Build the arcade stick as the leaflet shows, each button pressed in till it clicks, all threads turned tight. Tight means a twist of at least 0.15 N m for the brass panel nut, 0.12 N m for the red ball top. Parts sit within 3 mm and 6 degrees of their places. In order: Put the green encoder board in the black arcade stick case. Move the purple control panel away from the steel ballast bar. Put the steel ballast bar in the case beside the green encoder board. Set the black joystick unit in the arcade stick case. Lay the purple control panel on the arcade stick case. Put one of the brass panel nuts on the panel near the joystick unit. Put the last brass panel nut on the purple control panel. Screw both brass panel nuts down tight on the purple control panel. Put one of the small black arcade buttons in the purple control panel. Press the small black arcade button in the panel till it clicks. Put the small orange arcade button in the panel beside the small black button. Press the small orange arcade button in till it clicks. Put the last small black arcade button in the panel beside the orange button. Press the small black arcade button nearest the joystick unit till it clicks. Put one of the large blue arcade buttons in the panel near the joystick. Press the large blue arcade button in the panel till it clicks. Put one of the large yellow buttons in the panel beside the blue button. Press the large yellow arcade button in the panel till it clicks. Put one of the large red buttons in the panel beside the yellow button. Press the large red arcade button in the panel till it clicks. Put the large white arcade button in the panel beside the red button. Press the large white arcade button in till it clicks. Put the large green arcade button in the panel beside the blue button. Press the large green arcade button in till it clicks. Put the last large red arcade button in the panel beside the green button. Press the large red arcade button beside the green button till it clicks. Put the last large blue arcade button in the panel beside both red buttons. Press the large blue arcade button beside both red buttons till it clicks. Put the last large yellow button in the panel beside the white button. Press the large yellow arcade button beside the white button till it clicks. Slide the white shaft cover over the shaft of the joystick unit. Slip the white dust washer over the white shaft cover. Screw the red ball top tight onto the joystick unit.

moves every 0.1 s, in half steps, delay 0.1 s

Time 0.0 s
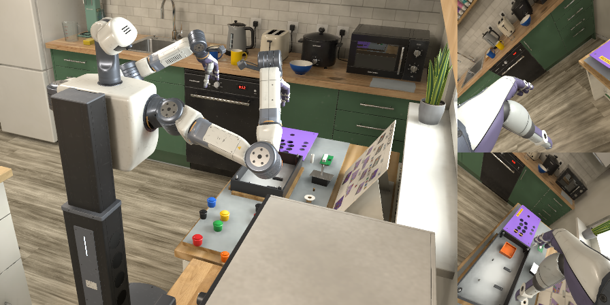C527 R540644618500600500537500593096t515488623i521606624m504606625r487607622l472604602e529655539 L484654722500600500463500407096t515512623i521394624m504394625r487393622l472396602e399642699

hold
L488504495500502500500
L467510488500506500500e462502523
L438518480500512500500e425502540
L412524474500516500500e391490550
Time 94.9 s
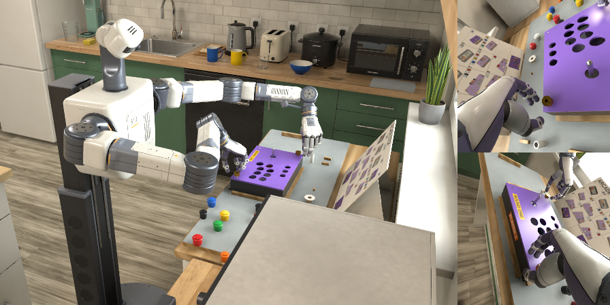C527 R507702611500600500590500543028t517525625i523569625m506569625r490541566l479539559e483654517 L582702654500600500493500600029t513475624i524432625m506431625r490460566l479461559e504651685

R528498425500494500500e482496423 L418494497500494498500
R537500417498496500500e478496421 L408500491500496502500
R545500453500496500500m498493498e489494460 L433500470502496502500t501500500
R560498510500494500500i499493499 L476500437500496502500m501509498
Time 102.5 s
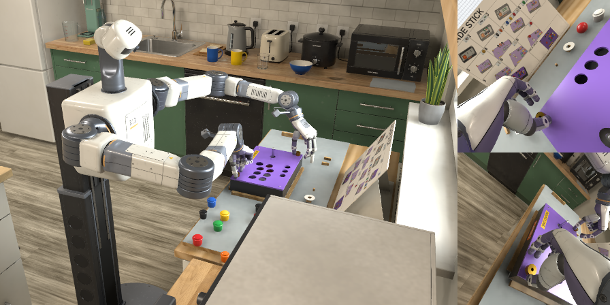C527 R509703610501600500539500592034t510519625i524568626m506569625r490541566l479539559e481651508 L579703649499600500428499569037t530484625i524431625m506432625r490460566l479461559e490650702

R482504443500494502500t504504500 L462502559500494498500t484488498
R528502449t500501500 L446502494500494500500t497497499
R565498462500494500500 L440496440t501500500
R583500462500494498500 L438500428500496502500t503501501
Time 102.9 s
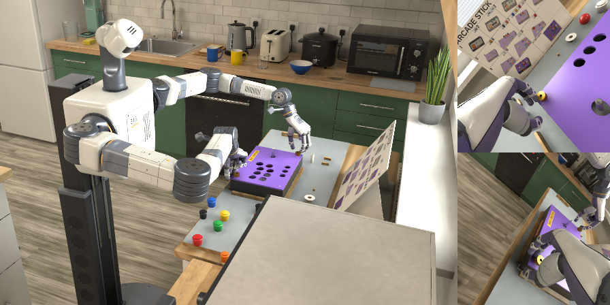C527 R508703603500600500535500594030t516525624i524568626m507573626r490541566l479539559e478651500 L574703658501600501424500565028t513474624i522430625m506431625r490460566l479461559e483648708

R570500490500494500500m499494498 L461502413498498502500i503502500
R539498535500496500500i499497499 L503500402498500504500i506510499
R494496560500494498500m501500500e522496565 L534496433498502504500i502514499m502498501
R461498543500494498500m500501501e511492532 L539496469494504502500i501509499m503492503
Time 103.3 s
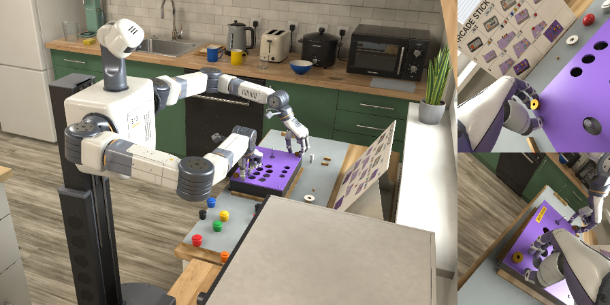C527 R519703606499600499531501595028t516525624i524568625m506568625r490541566l479539559e480652505 L573703649501600501420500560028t515475625i524430625m504435624r490460566l479461559e483648708

R447500518502494498500e502490502 L545500537500498500500i500502500m502497501
R435500524500494500500 L548500554500496498500i499498500m501500500
R432500508500494502500 L524500567500494498500t490494499
R435502466500494504500t515505501 L485500581500494498500t486489498
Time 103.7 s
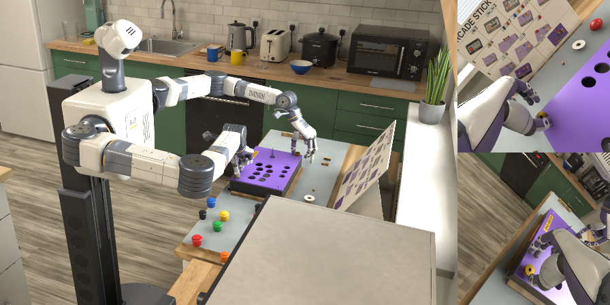C527 R510703609501600499527500596038t501516623i524568625m506569626r490541566l479539559e481651508 L580703649499600500420499559040t530487625i524433625m506431626r490460566l479461559e489650703

R480502443500494500500t512510500 L452502550500494500500t489488498i500499500
R532500451500494500500t502502500 L446500486500494500500t498498500
R554498486t499500500 L470496445t500501501
R542500515500498502500t497499500m500498499 L505500452
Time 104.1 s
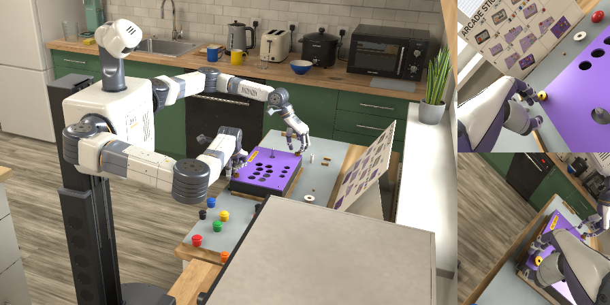C527 R508703602500600500522500597030t517525624i524568625m507573627r490541566l479539559e478651500 L573702657501600501416501555027t513474624i522433625m506431625r490460566l479461559e481648709

R519498523m500496498 L513500458
Rm500499499 Lt501500500i504491503
L497498468i505485504
Rt500503499 Li505482504
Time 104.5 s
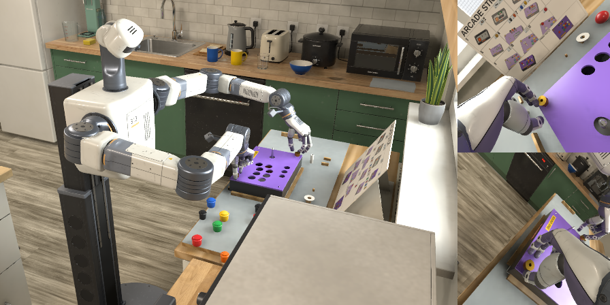C527 R512703606500600499522501598031t515522625i524568625m506569625r490541566l479539559e480652505 L575703656500600501416500554023t515475625i521443623m506431625r490460566l479461559e483648707

Rt500504499 Li506480504
Li506478504
Rt500502500m500500501 Lt500497500i507480504m500502500
R500500492t500501500i500489500m500489500 L495500464t500493500i503494503m500511500
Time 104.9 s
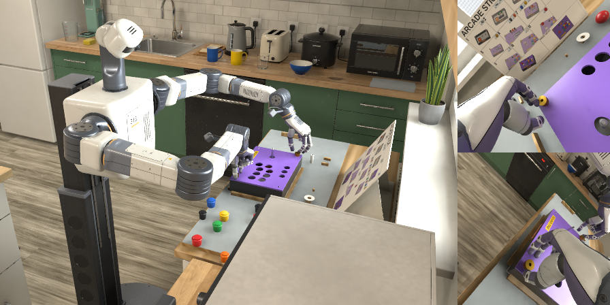C527 R512703606500600499522501598031t515523624i524568625m506569625r490541566l479539559e480652504 L575703656501600501416500554023t515475625i521442623m506431625r490460566l479461559e483648707

R498502488m500489500 L493500460i502497503m500511500
Rt501505499i499501499m500501499r500500499 L493502458t500494500i502498503m500506500
R496500488t501517496i499499498m500499498r500500497l500500498 Lt500494500i502498502m500503500
Rt502528492i498493497m500493496l501500497 Lt501492498i502497501m500504498
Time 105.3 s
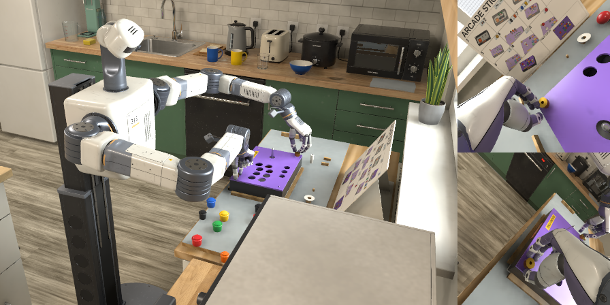C527 R512703605500600500522501598022t515525624i523562625m506563625r490541566l479539559e480652504 L576703655501600500416501554008t515467625i521448624m506441626r490460566l479461559e483648707

Rt503531490i498487496m500488495r500500497 Lt502483494i501501499m499509496r500500497l500499498
Rr500500497l501501497 Lt499500500i502494502m500499500r499500500l500499500
Ri499488496m499494498r500500497 Li503492503m500497502l500500501
Rr500500497l500500498 Li504491503r500500502
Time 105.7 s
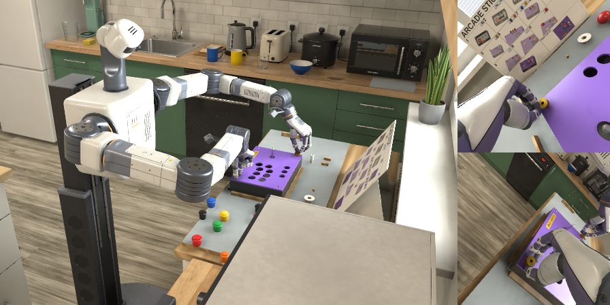C527 R512703604500600499522501597013t515531624i523561624m506558622r490541562l479540555e479652503 L576703655501600501416501554000t515461623i521448623m506445624r490460565l479460559e484648707

Rr500500497l500500498 Lt500502501i504490504
Rm500496498l500500498 Li505490503
R496496500502506500500r500501497l500501498 L485502464498512502500i505489504e506498496
R496498500502534500500e498504496 L485502464500540502500i506488504e514500490
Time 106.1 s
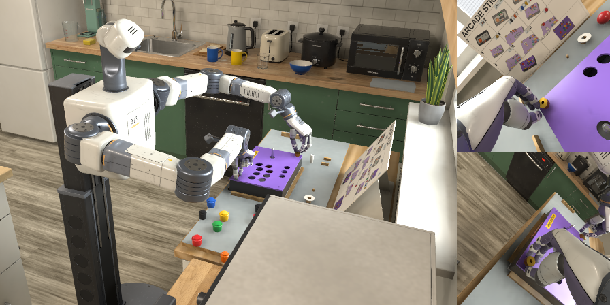C527 R512703604500600499522501597012t514531624i524560624m505556622r490540559l479540553e479652503 L576703655501600501416501554004t515464625i521448624m506443626r490460566l479461560e483648707

R496498498502564498500e498508496 L485502464500568504500i506487504e525506479
R496498498502584498500t505527489i497489496m500497499r500501499l500501499 L485504462500590504500i507487503
R498496498502590498500 L483504463498598504500
R498496498500594498500 L479504463498602504500i508487503
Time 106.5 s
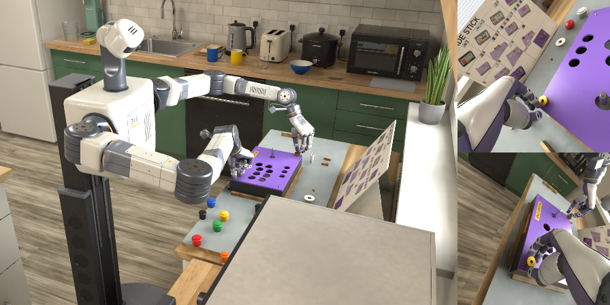C527 R512704604499600499560501580011t511532623i524559624m506557623r490542557l478541551e479653503 L577702655502600501444500583005t515464625i521446625m506443626r490460566l479461560e487649704

R496496500500596498500t509526490m500496498r499501499 L473504465498602506500i509485503
R494494502500596498500 L469504469500604506500i509483504
R494494502502592498500t513525491i498489496m500499500e514512572 L463502473500600506500i510480505
R490492502502564496500t514525490i499491496m500498499 L461500479500572506500i512476506
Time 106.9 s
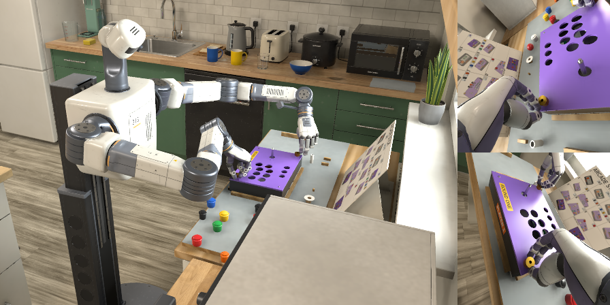C527 R513704603498600499595502530006t508534623i523558624m506553621r490543556l478542551e481655511 L579703652503600500503500600001t515465625i521454621m506443626r490460566l479461560e499652692

R490492506 Li514470507
R490492508500508496500t515523491i498491496 Li516465509
Li517462510
Rt517521491i498488495 Li517459509
